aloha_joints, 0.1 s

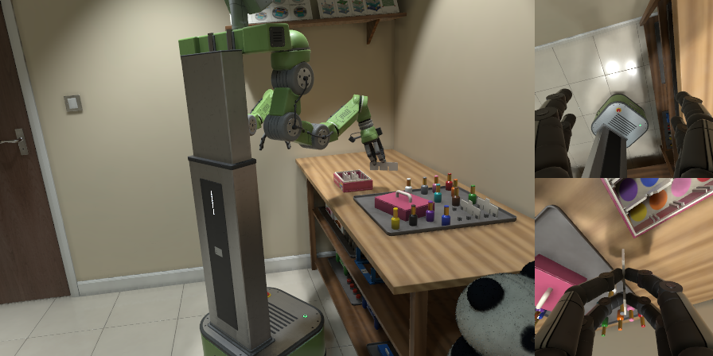R joints -1 -22 78 56 30 -131 20, 506 -264 138, 12 -29 -95, 92 40 0, 0, tips 18 -6 146, 18 7 147, -18 7 146, -18 -6 146. L joints 20 -15 78 50 119 149 -133, 474 342 146, 0 0 -100, 62 -79 0, 126, tips 18 74 147, 18 -74 147, -18 -74 147, -18 74 147. Torso joints 681. Base. Camera -961 -1215 581, 63 72 -27, 74 -67 -8
[0.353, -0.263, 1.364, 0.877, 2.074, 2.604, -2.323, 1.00, 0.018, 0.074, 0.147, 0.018, -0.074, 0.147, -0.018, -0.074, 0.147, -0.018, 0.074, 0.147, -0.016, -0.387, 1.368, 0.971, 0.525, -2.285, 0.345, 0.00, 0.018, -0.006, 0.146, 0.018, 0.007, 0.147, -0.018, 0.007, 0.146, -0.018, -0.006, 0.146, 0.681, 0.000, 0.000, 0.000]

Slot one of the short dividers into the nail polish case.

[0.354, -0.263, 1.365, 0.877, 2.075, 2.604, -2.324, 1.00, 0.018, 0.074, 0.147, 0.018, -0.074, 0.147, -0.018, -0.074, 0.147, -0.018, 0.074, 0.147, -0.144, -0.426, 1.382, 1.000, 0.532, -2.275, 0.304, 0.00, 0.018, 0.005, 0.141, 0.018, -0.011, 0.138, -0.018, -0.007, 0.139, -0.018, 0.008, 0.139, 0.681, 0.000, 0.000, 0.000]
